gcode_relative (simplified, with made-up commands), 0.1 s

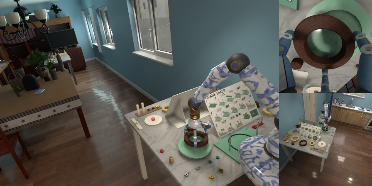R 455 195 81, 0 0 -100, 20 98 0, 137, tips 0 -81 146, 65 36 148, -65 36 148. Base. Camera -301 820 876, 85 -33 -41, -43 -89 -16

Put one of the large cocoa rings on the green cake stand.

G91 G1 X-3.4 Y8.0 Z-1.9 A0.0 B0.0 C0.0 S121.9
